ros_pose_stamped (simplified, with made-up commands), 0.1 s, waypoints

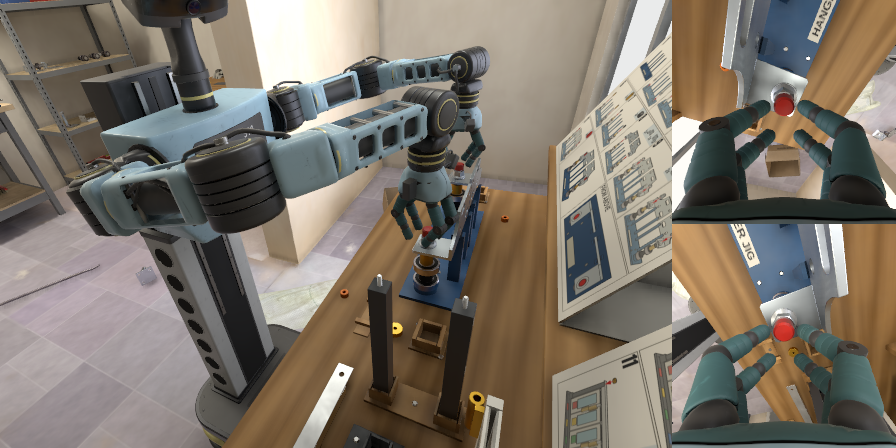R 490 35 160, 0 0 -100, 94 -34 0, 27, tips 18 -22 131, 19 21 131, -19 19 130, -19 -17 131. L 489 370 162, 0 0 -100, -94 -34 0, 27, tips 19 21 131, 19 -22 131, -19 -18 130, -19 19 130. Base. Camera 620 -496 543, -42 72 -55, 89 45 -10
right_pose: {position: {x: 0.4896, y: 0.0350, z: 0.1598}, orientation: {x: 0.818, y: 0.576, z: 0.001, w: 0.000}}
right_gripper: {position: 0.0270}
right_thumb: {thumb_x: 0.0182, thumb_y: -0.0218, thumb_z: 0.1312}
right_index: {index_x: 0.0186, index_y: 0.0214, index_z: 0.1312}
right_middle: {middle_x: -0.0186, middle_y: 0.0193, middle_z: 0.1299}
right_ring: {ring_x: -0.0186, ring_y: -0.0174, ring_z: 0.1308}
left_pose: {position: {x: 0.4886, y: 0.3700, z: 0.1617}, orientation: {x: 0.819, y: -0.574, z: -0.001, w: 0.002}}
left_gripper: {position: 0.0271}
left_thumb: {thumb_x: 0.0188, thumb_y: 0.0215, thumb_z: 0.1314}
left_index: {index_x: 0.0186, index_y: -0.0218, index_z: 0.1309}
left_middle: {middle_x: -0.0186, middle_y: -0.0176, middle_z: 0.1304}
left_ring: {ring_x: -0.0186, ring_y: 0.0192, ring_z: 0.1304}
base: {forward: 0.0000, left: 0.0000, turn_left: 0.000}

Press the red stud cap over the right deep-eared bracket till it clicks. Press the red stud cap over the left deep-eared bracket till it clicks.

right_pose: {position: {x: 0.4897, y: 0.0351, z: 0.1596}, orientation: {x: 0.816, y: 0.578, z: -0.002, w: 0.001}}
right_gripper: {position: 0.0317}
right_thumb: {thumb_x: 0.0182, thumb_y: -0.0246, thumb_z: 0.1306}
right_index: {index_x: 0.0186, index_y: 0.0254, index_z: 0.1304}
right_middle: {middle_x: -0.0186, middle_y: 0.0233, middle_z: 0.1309}
right_ring: {ring_x: -0.0186, ring_y: -0.0233, ring_z: 0.1307}
left_pose: {position: {x: 0.4890, y: 0.3703, z: 0.1615}, orientation: {x: 0.819, y: -0.573, z: -0.003, w: -0.003}}
left_gripper: {position: 0.0318}
left_thumb: {thumb_x: 0.0188, thumb_y: 0.0245, thumb_z: 0.1314}
left_index: {index_x: 0.0186, index_y: -0.0238, index_z: 0.1309}
left_middle: {middle_x: -0.0186, middle_y: -0.0230, middle_z: 0.1313}
left_ring: {ring_x: -0.0186, ring_y: 0.0230, ring_z: 0.1313}
base: {forward: -0.0002, left: 0.0005, turn_left: 0.000}
